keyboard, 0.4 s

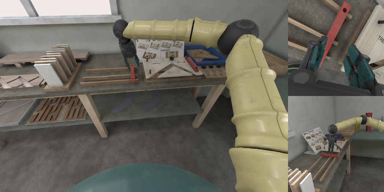R -74 387 687, 15 95 26, 93 -23 30, 49. Base. Head -2 45. Camera 494, 0 71 71, 100 0 0

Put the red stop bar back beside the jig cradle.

> a10 f21 w18 k10 e9 j7
